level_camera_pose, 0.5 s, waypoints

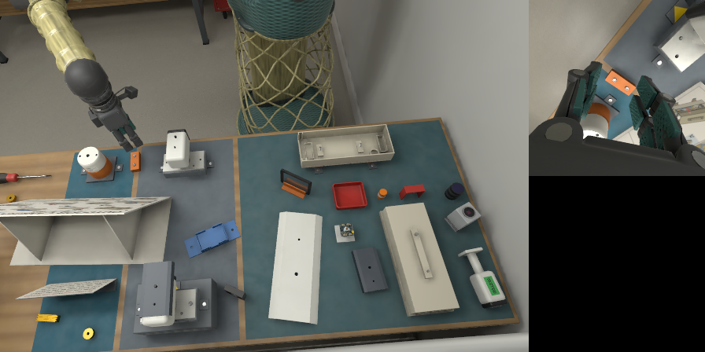R -427 783 542, 0 100 1, 49 1 -87, 51. Camera 1741, -5 89 46, 100 5 0
R393696385500600501549501413051

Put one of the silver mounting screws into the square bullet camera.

R392705386499600501541501409051
